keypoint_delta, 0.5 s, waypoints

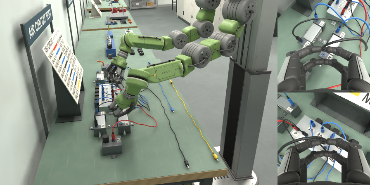R -178 602 1391, -42 82 -39, -67 0 74, 8, tips 18 -11 130, 18 13 131, -18 5 131, -18 -5 132. L -107 600 1040, -35 82 46, 79 0 61, 8, tips 18 12 130, 18 -12 131, -18 -5 129, -18 5 129. Base. Camera 709, -2 44 90, 100 4 0

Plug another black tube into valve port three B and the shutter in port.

R507520510496500506506500495t500509495i500485492m500483490r500517489 L506519492494500495506500504t500492495i499515491m500512493r500489493 B500500500
